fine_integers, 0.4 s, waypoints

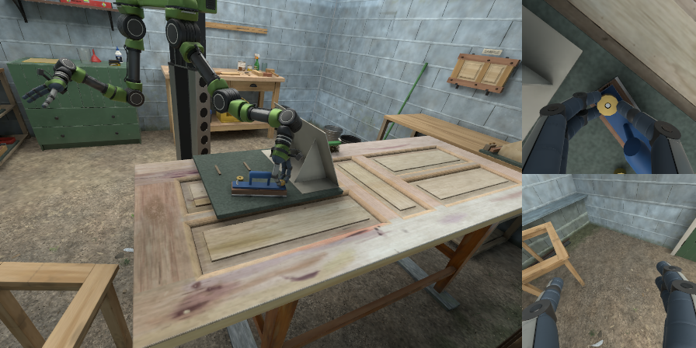R 595 -191 999, 83 12 -54, 14 -99 0, 126, tips 0 -75 146, 12 74 147, -12 74 147. L 170 894 874, 0 17 -99, 100 3 0, 19, tips 0 18 144, 12 -19 146, -12 -17 145. Base. Camera 899 1270 1373, -72 -47 -51, -59 80 10
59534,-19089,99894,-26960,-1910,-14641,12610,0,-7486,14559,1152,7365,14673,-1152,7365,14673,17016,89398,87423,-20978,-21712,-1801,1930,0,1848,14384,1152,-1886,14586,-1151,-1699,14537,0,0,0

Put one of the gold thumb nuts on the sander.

59581,-19148,99912,-26951,-1906,-14617,12610,0,-7483,14560,1151,7360,14675,-1152,7360,14675,16965,89401,87373,-20972,-21743,-1781,3001,0,2368,14408,1151,-2321,14614,-1151,-2281,14559,-7,-48,-4
